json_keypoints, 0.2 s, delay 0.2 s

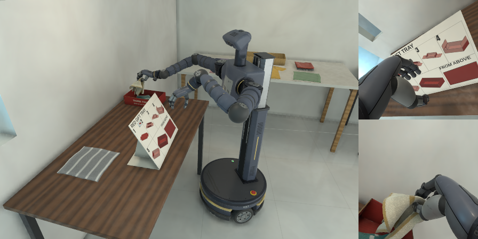R 647 -539 968, 59 -37 -72, 61 -38 70, 4, tips 15 41 122, 21 60 125, 5 61 125, -13 56 122, -28 59 109. L 479 157 1055, 10 -2 -99, -97 22 -11, 52, tips 15 -13 124, 21 -80 125, 4 -80 126, -13 -81 122, -27 -83 110. Base. Camera 754 1405 1703, -19 -85 -50, -97 22 -1
{"right": {"points": [577.0, -494.1, 1054.3, 640.3, -534.4, 959.9, 654.6, -543.4, 976.3], "thumb": [15.1, 41.4, 122.0], "index": [21.1, 59.5, 124.9], "middle": [4.5, 60.6, 124.8], "ring": [-13.0, 56.1, 121.7], "little": [-28.0, 58.7, 109.3]}, "left": {"points": [466.9, 159.1, 1174.5, 444.4, 164.6, 1051.4, 514.1, 148.5, 1059.0], "thumb": [15.0, -13.2, 124.5], "index": [21.0, -80.0, 125.4], "middle": [3.9, -80.2, 125.8], "ring": [-12.9, -80.5, 121.5], "little": [-27.4, -82.8, 109.6]}, "base": [0.0, 0.0, 0.000]}

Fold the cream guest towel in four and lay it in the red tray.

{"right": {"points": [579.9, -499.1, 1057.1, 645.0, -540.6, 964.7, 657.1, -548.1, 978.7], "thumb": [16.2, 48.1, 120.0], "index": [20.2, 53.8, 123.0], "middle": [4.6, 57.8, 123.6], "ring": [-13.0, 55.9, 121.6]}, "left": {"points": [467.1, 158.7, 1173.8, 444.5, 164.3, 1050.7, 514.4, 148.0, 1058.2], "thumb": [15.2, -13.0, 124.5], "index": [21.1, -79.7, 125.4], "ring": [-12.9, -80.7, 121.5], "little": [-27.3, -82.8, 109.6]}, "base": [-0.1, 0.0, -0.001]}
